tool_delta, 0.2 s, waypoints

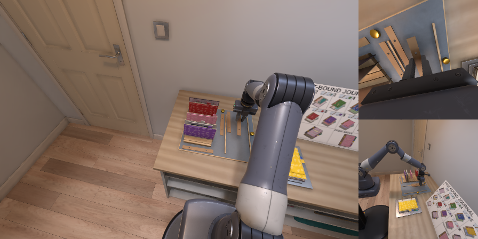R 347 668 555, 1 100 0, 97 -1 -24, 19. Base. Camera 731, 0 77 64, 100 0 0

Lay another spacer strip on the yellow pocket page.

R476533482500500500481 B500500500
